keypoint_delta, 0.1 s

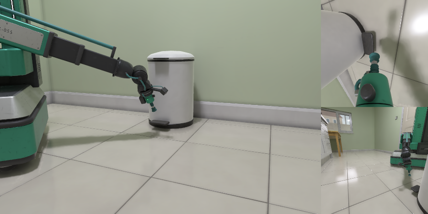R -32 253 1089, 30 89 35, -20 42 -89, 40. Camera 371, 0 21 98, 100 1 0

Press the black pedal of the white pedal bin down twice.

R528508518470511498470506496
